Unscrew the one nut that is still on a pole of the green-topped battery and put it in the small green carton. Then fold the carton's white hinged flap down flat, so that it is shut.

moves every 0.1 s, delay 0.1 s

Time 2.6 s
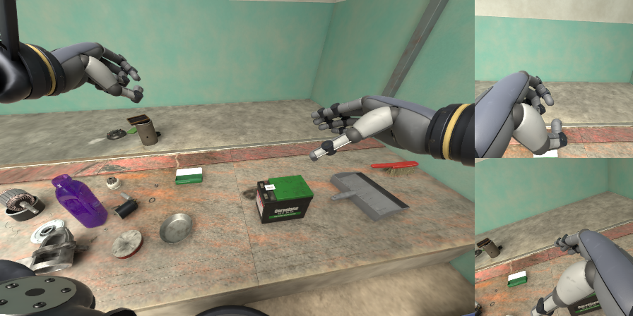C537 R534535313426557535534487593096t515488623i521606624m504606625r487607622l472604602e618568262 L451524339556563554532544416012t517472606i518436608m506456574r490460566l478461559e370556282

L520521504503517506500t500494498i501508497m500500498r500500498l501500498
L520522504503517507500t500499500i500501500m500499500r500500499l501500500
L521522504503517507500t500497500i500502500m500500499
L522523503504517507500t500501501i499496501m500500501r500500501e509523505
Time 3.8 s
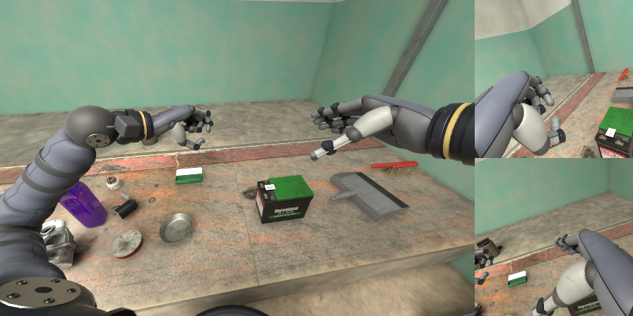C537 R534535313426557535534487593096t515488623i521606624m504606625r487607622l472604602e618568262 L481557342560577521452556432009t517470606i518436607m506456574r490460566l479461560e381582293

L525526502505515509500
L524526502505515508500
L524526502505516508500
L524526502505516509500
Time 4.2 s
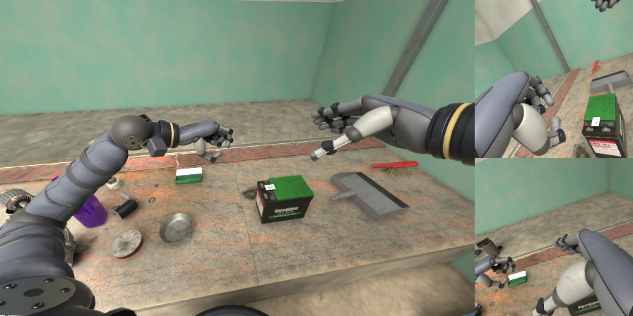C537 R534535313426557535535487593096t515488623i521606624m504606625r487607622l472604602e618568262 L492569342553583513430552451009t517470606i518436607m506456574r490460566l479461560e388587300

L524525502505515509500
L523525502504515509500
L522525502504516509500
L522525502504516508500
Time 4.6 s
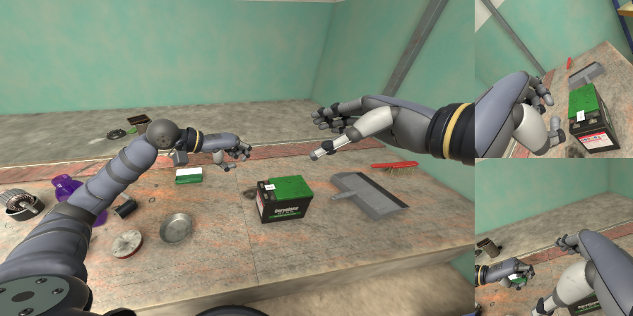C537 R534535313426557535535487593096t515488623i521606624m504606625r487607622l472604602e618568262 L502580343544590507414544473009t517470606i518436607m506456574r490460566l479461560e399591308

L522524503504515508500
L522524502504515509500
L522523502504516509500
L521523502503516509500
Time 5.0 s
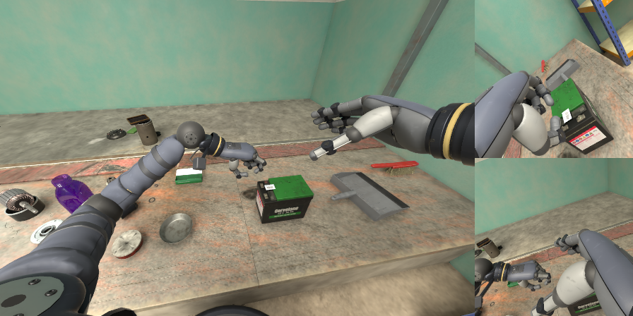C537 R534535313426557535535487593096t515488623i521606624m504606625r487607622l472604602e618568262 L511590344534594504406534495009t517470606i518436607m506456574r490460566l479461560e408593313

L521523502503516509500
L521523502503516508500
L520523502503515508500
L520522502503515509500
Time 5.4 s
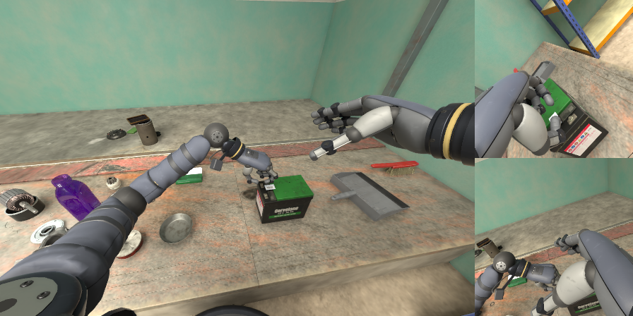C537 R534535313426557535535487593096t515488623i521606624m504606625r487607622l472604602e618568262 L520601344522598501404521520009t517470606i518436607m506456574r490460566l479461560e422593320

L517518502503513507500
L511512501502509504500
L505506501501504502500
hold
